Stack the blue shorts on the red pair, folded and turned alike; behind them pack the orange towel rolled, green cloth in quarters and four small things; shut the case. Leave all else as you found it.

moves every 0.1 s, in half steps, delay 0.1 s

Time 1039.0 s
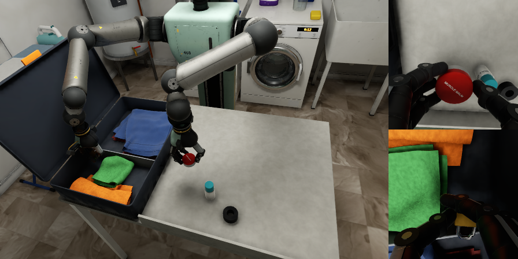C544 R372689415494600502406494534036t500495642i523493643m500549647r477544647e377590484 L475671390500600500595500469045t500533645i523484647m500471647r477478647e539579425

R500512500
R496528499
R494536500
R496540499e501544487
R498536499
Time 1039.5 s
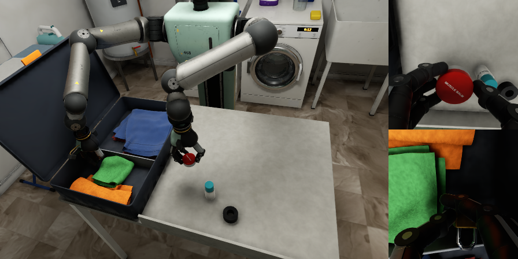C544 R371696414494600502406494534031t500496642i523493643m500545647r477544647e377593482 L475671390500600500595500469044t500534645i523484647m500471646r477479646e539579425

R498532500m500499501r500486499
R500522500
R503516503t500508496m500497500r500489499
R503516503
R501518504
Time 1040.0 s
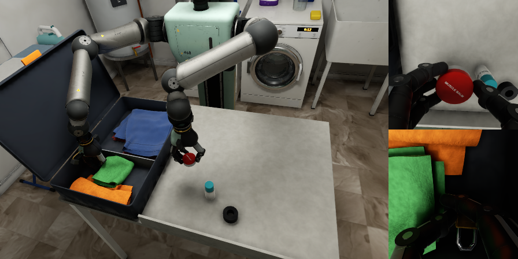C544 R371702414494600502406493535030t500497642i523493643m500544646r477545646e377599481 L475670391500600499595500469044t500534645i523484647m500471646r477479646e539579425

hold
hold
R499514504
hold
Rt500492503i500504500m500507500r500506500
